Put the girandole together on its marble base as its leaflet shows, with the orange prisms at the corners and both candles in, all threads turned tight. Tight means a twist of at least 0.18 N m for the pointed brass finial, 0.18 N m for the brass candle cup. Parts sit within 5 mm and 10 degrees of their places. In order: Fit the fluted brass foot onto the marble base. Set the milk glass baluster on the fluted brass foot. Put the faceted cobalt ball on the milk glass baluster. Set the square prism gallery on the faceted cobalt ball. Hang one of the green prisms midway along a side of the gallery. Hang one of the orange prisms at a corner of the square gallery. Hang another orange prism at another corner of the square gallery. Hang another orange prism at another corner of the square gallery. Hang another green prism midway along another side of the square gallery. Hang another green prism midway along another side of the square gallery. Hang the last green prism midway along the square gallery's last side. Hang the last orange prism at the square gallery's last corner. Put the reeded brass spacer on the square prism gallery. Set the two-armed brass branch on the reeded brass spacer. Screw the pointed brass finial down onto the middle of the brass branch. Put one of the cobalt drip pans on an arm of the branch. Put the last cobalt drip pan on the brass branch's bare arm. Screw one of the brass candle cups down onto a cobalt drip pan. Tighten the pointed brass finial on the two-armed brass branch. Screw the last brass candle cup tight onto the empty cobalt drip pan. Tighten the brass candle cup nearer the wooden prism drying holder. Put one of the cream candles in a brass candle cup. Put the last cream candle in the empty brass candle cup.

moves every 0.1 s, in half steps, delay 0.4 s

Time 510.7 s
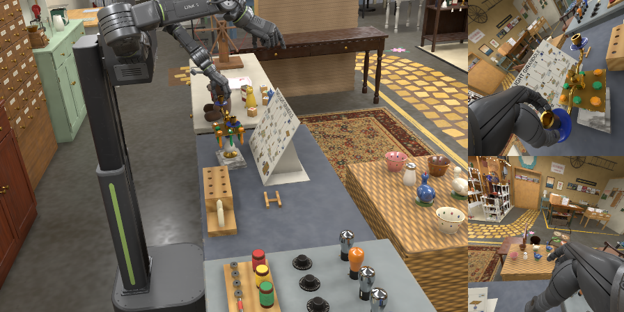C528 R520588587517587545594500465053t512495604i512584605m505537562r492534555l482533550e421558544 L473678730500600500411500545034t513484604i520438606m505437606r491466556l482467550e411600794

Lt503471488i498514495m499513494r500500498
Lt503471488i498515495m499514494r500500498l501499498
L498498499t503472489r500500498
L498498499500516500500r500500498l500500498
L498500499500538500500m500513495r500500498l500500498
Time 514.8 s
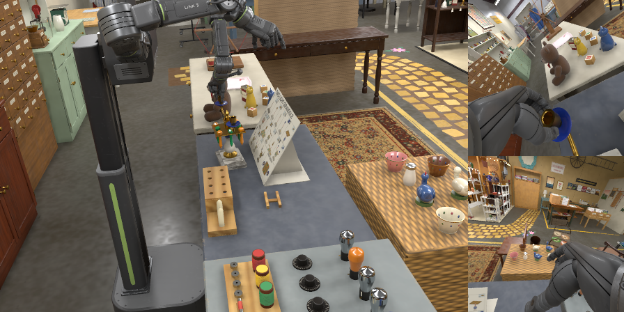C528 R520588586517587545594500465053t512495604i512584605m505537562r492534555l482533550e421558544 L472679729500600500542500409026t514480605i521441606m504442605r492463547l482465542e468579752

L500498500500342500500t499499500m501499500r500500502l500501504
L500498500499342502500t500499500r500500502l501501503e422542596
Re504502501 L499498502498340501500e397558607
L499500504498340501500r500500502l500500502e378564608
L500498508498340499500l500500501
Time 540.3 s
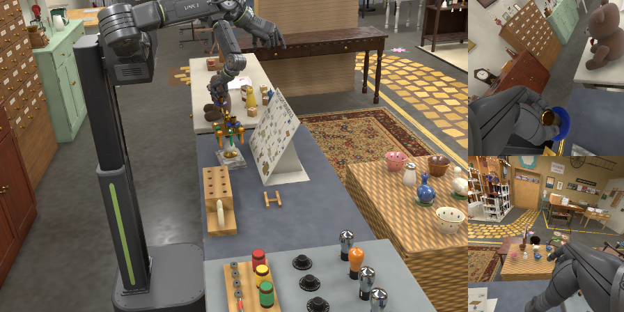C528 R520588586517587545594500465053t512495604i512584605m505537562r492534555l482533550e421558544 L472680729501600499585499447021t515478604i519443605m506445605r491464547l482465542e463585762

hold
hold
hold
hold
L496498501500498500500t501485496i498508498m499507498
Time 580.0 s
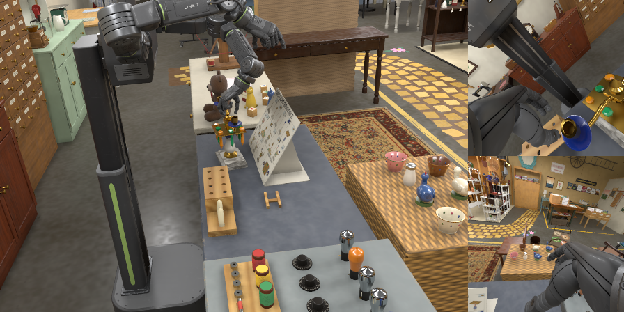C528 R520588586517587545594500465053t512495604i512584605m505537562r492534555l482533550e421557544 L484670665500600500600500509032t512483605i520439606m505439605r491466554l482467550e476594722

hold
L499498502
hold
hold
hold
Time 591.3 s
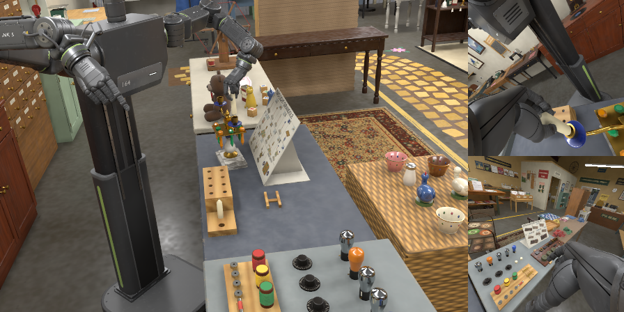C528 R430588486544587520542500409053t512495604i512584605m505537562r492534555l482533550e330557525 L487657670500600500582500558012t512474604i521451606m505449605r492464547l482465543e467588735

L498510501
hold
hold
hold
hold
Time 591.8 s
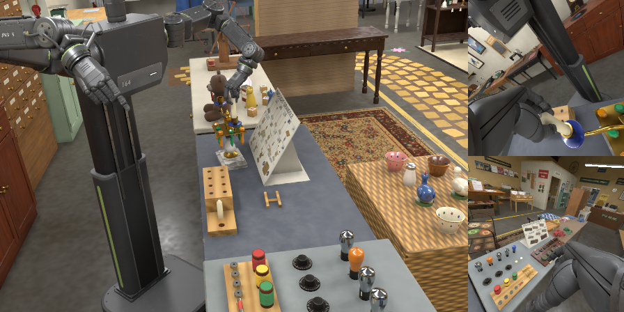C528 R430588486544587520542500409053t512495604i512584605m505537562r492534555l482533550e330557525 L487661669498600500582502558012t512474604i521451606m505449605r492464547l482465543e469588734

hold
hold
L498498499
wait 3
L498506501
L498512501
L498518501
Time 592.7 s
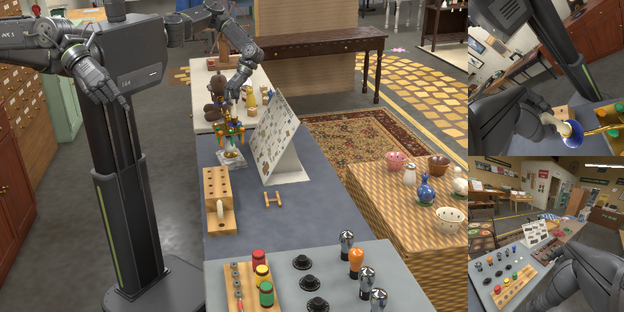C528 R430588486544587520542500409053t512495604i512584605m505537562r492534555l482533550e330557525 L487662669498600500582502558012t512474604i521451606m505449605r492464547l482465543e470588734

L498518501
hold
L498506501
hold
hold
hold
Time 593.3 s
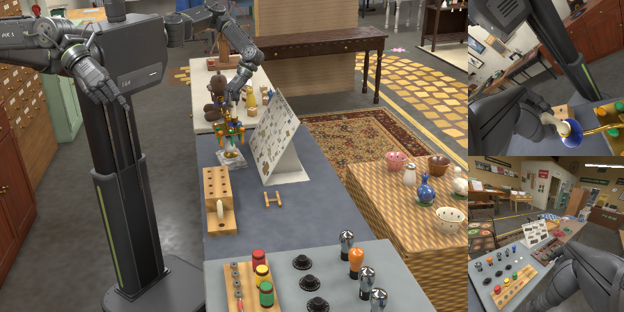C528 R430588486544587520542500409053t512495604i512584605m505537562r492534555l482533550e330557525 L487664669498600500582502558012t512474604i521451606m505449605r492464547l482465543e471588733

Lt503484495i497511496
L498500501t501493498i499505498m500503498
Lt500501500i501500500m500499500
Li501499500
Lt500501500i500498500m500498500
Lt500501500i499498500m500498500
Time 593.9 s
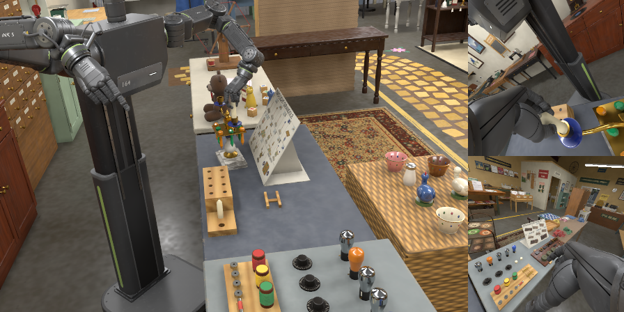C528 R430588486544587520542500409053t512495604i512584605m505537562r492534555l482533550e330557525 L487665669498600500582502558012t512474604i520450606m505449605r492464547l482465543e471588733

Lt500503500i500496500m500496500
Lt500507500i500490500m500492501r500500501l500501503
Li500492500r500502505
Lt501503500m501496500r500501504l500502505
Ll500501503
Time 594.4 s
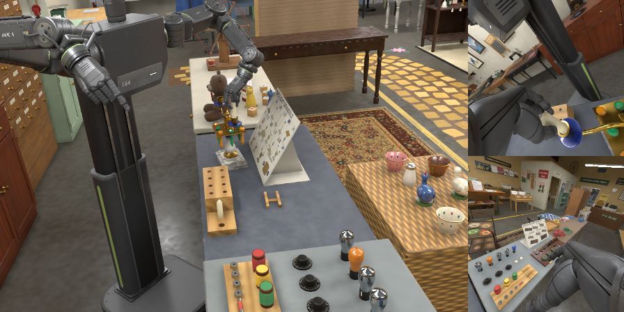C528 R430588486544587520542500409053t512495604i512584605m505537562r492534555l482533550e330557525 L487665669498600500582502558017t512477605i521448606m505447605r492464547l482465543e471588733

Li499499500r500500502
Lm500499500l501500501
Lr500500502l501500501
Lr500500502l501500501
L498482501l500500502
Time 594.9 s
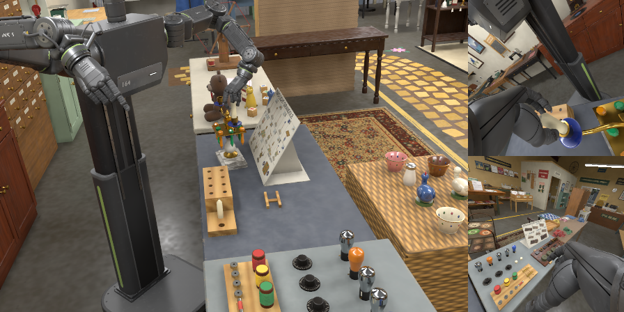C528 R430588486544587520542500409053t512495604i512584605m505537562r492534555l482533550e330557525 L487665669498600500582502558031t512483605i521439606m505439605r492466551l482467547e471588733

L498460501
L495440488500502500500r500500501
L491434468
L484456433500506500500
L480490400500508500500
L474520376500512500500
L472536362498512499500
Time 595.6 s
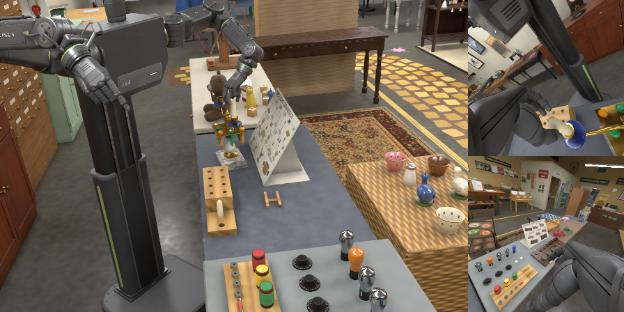C528 R430588486544587520542500409053t512495604i512584605m505537562r492534555l482533550e330557525 L487659668498600500582501558031t513483605i520439606m505439605r492466555l482467550e469588734

L469542357498512499500
L468544355498512499500
L466542354498512499500
L466542356496512499500
L466542354496512499500
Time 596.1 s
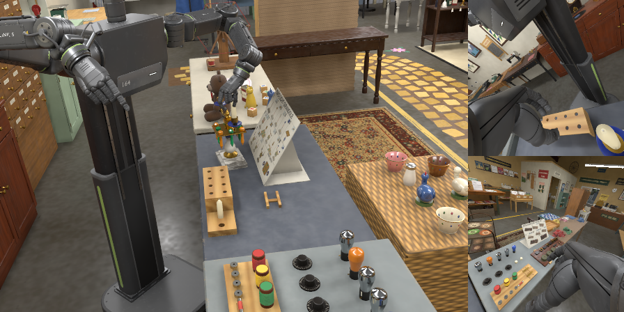C528 R430588486544588520542500409053t512495604i512584605m505537562r492534555l482533550e330557525 L484658650498600501585501553031t513483605i520439606m505439605r492466555l482467550e484590725

L468544355496512499500
L467550357497512497500
L470560362497512497500
L471576372497510497500
L473594386496508499500e494562365
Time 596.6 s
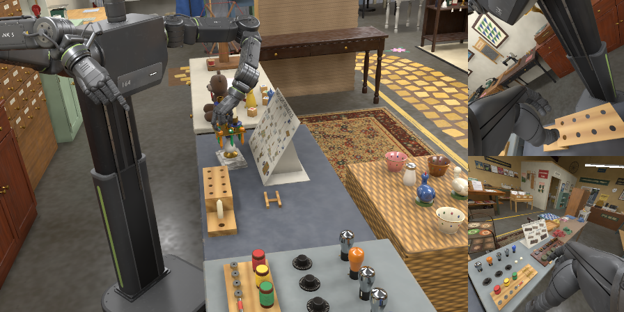C528 R430588486544587520542500409053t512495604i512584605m505537562r492534555l482533550e330557525 L478668618499600501590501544031t513483605i520439606m505439605r492466555l482467550e504599698

L478612406496508499500e481568380
L482628426e470574397
L489634447499504498500
L491634466
L495616482499502498500
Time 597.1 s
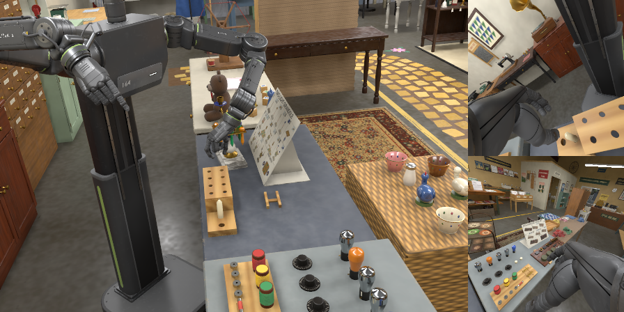C528 R430588486544587520542500409053t512495604i512584605m505537562r492534555l482533550e329558525 L473682592499600501593501538031t513483605i520439606m505439605r492466555l482467550e510610668

L496592493
L498560499
L499534502
hold
hold
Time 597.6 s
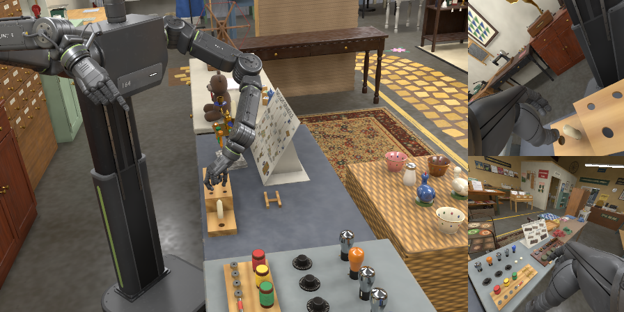C528 R430588486544587520542500409053t512495604i512584605m505537562r492534555l482533550e329558525 L471705583499600501594500535031t513483605i520439606m505439605r492466555l482467550e503625652

hold
L499500504
hold
hold
hold
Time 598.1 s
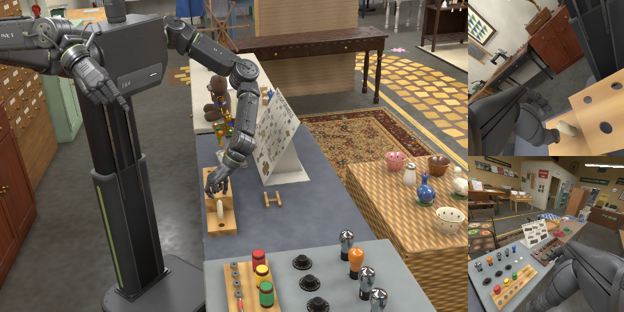C528 R430588486544587521542500409053t512495604i512584605m505537562r492534555l482533550e329558525 L471712582500600500594500535031t513483605i520439606m505439605r492466555l482467550e500629650

L501498504
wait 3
L499516502
L499532502
L499550504
L499556504
L501554504e474526482
L499544502
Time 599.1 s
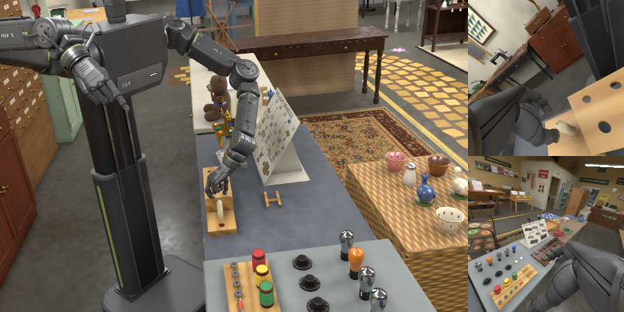C528 R430588486544587521542500409053t512495604i512584605m505537562r492534555l482533550e329558525 L471714582500600500594500535031t513483605i520439606m505439605r492466555l482467550e499630650

L499528504
hold
hold
hold
L499500502
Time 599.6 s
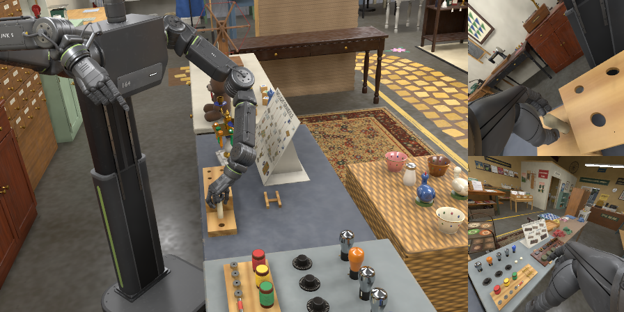C528 R430588486544587521542500409053t512495604i512584605m505537562r492534555l482533550e329558525 L471723582500600501594500535031t513483605i520439606m505439605r492466555l482467550e495635647

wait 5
L502498501
hold
hold
hold
Lt500497500i500504500m500503500
Lt500495500i500507500m500505500
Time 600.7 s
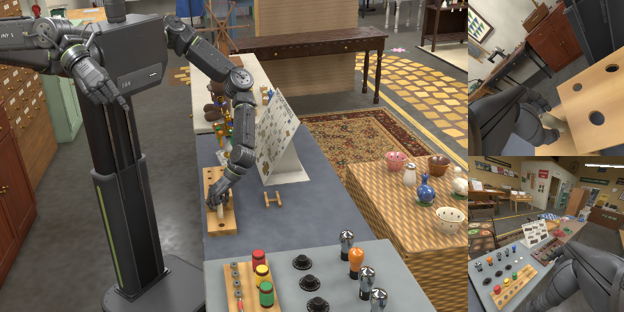C528 R430588486544587521542500409053t512495604i512584605m505537562r492534555l482533550e329558525 L471725582500600500594500535031t513483605i520439606m505439605r492466555l482467550e494636646

Lt500495500m500505500
Lt500495500i500507500m500505500
Lt500495500i500507500m500505500
Li500507500m500505500
Lt500501500i500502499m500505500
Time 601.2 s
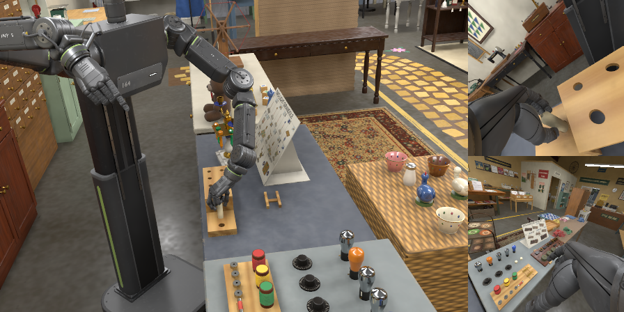C528 R430588486544587521542500409053t512495604i512584605m505537562r492534555l482533550e329558525 L471725582500600500594500535026t513480605i520442606m505441605r492466555l482467550e494636646

Lm500505500
Lm500505500
Lm500506500
Lt500491498i499504499m500502498
Lt501485496i499506498m500504497r500500498l500500498
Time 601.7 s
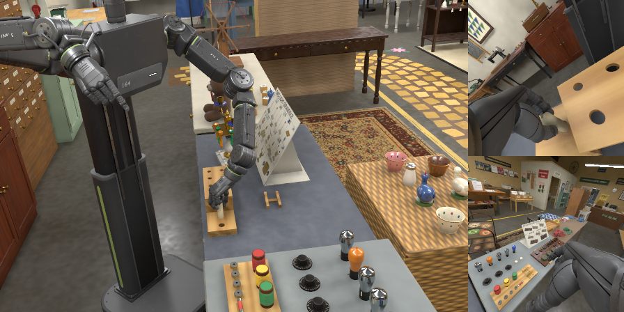C528 R430588486544587521542500409053t512495604i512584605m505537562r492534555l482533550e329558525 L471725582500600500594500535016t513478605i520449606m505449606r492466555l482467550e494636646

L499496504t501481494i499508497m499505496l501500498
L499476504t501486496i499507498m499505497r500500498
L499452504r500500498l501499498
L499420502m500505498r500500498
L499394502t502487496i498509497r500500498l500500498e547440524
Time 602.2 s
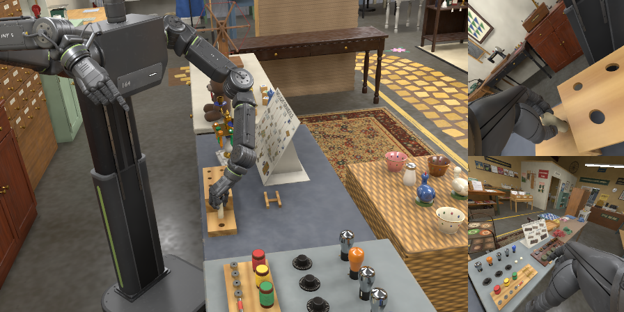C528 R430588486544587521542500409053t512495604i512584605m505537562r492534555l482533550e329558525 L471725582500600500594500535014t513477605i520449605m505452605r492466555l482467550e494636646

L499372502t502485496m500506498r500500498l500500498e551426526
L500360508t502483495i498510496m500507497r500500498e550420529
L500360529i498511496r500500498l500500498e546420547
L501366554t502483494m500507496r500500498e542422569
L499386587l500499498e535430594
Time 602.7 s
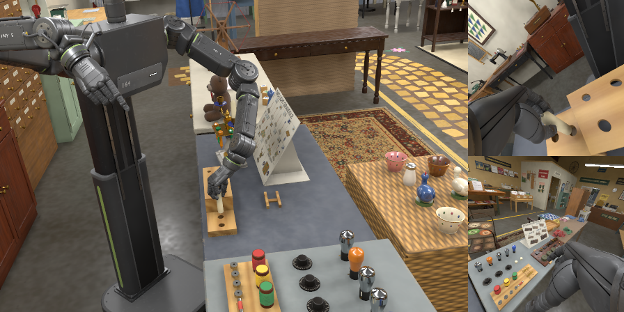C528 R430588486544587521543500409053t512495604i512584605m505537562r492534555l482533550e329558525 L471712582501600500594499535012t512475604i520449606m505452605r492466551l483467546e499630649

L499404615e524436616
L500424634r499499499e511444631
L500438642
L500450646
L500458648
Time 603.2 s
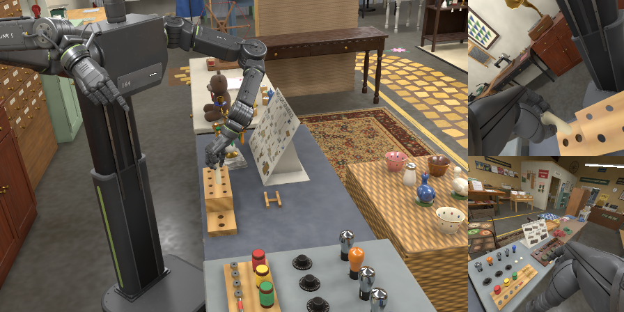C528 R430588486544587521543500410053t512495604i512584605m505537562r492534555l482533550e329558525 L471686590501600500594499535012t513475604i520449605m505452605r492466548l482466544e508614660

L501464652r500499499l500499500
L499466652
L498468654
L499468652
L501468652
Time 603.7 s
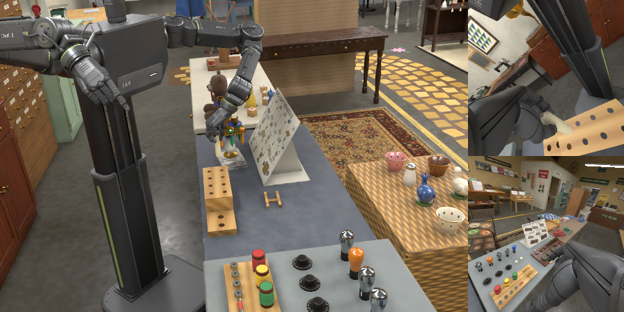C528 R430588486544587521543500409053t512495604i512584605m505537562r492534555l482533550e329558525 L472676615501600499594500535012t513475604i520449605m505452605r491465548l482465543e507604688

L501470652
L501470652
L499468652e359448594
L499468652e361438575
L497468651e369428555
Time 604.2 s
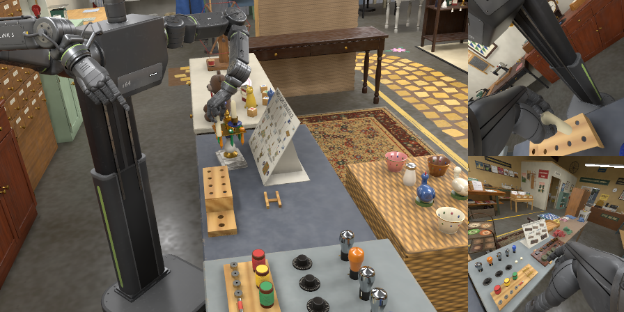C528 R430588486544587521543500409053t512495604i512584605m505537562r492534555l482533550e330558525 L472669645501600499594500535012t513475604i520449605m505452605r491464547l482465543e491595718

L498470654e388406532
L500468654e409392511
L500468654e431386492
L503466653e452388478
L503466653e464402473
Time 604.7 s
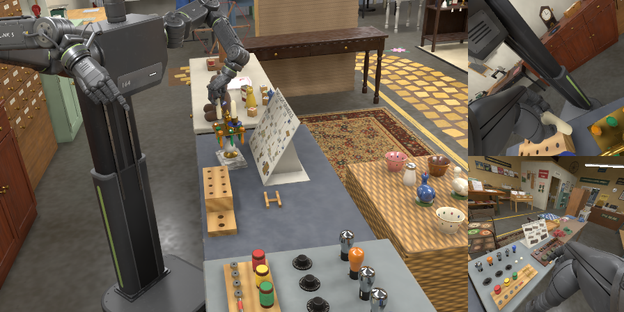C528 R430588486544587521543500409053t512495604i512584605m505537562r492534555l482533550e330558525 L472663678500600499594500535012t513475604i520449605m505452605r491464547l482465543e464582736

L504466654e479416471
L504470647e483442478
L501478636e495460482
L501500601e515478486
L500518565t501483495i498512495m500506497e528496491
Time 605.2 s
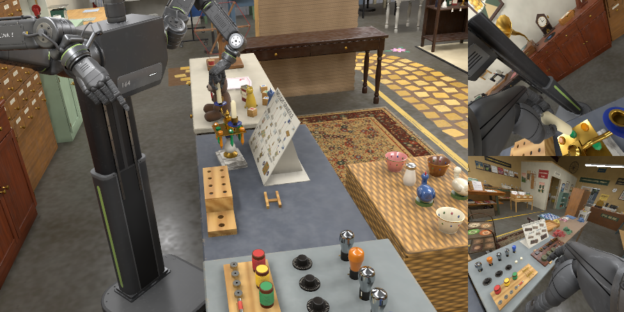C528 R430588486544587520542500409053t512495604i512584605m505537562r492534555l482533550e330558525 L472657707500600499594500535012t513475604i520449605m505452605r491464547l482465543e450562735

L500522534
hold
L498506506t502485496i498510497m500505498
Lt502488497i498508498m500504499
Li498508497
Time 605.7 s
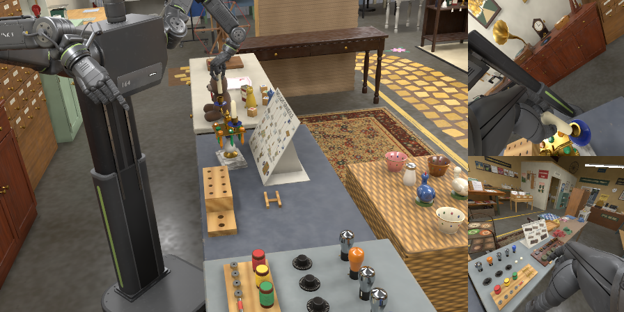C528 R430588486544587520542500409053t512495604i512584605m505537562r492534555l482533550e330558525 L472655728500600499594500535012t512475604i520450605m505452605r491464547l482465543e450554732

Lm500504498
hold
hold
L500500500
hold
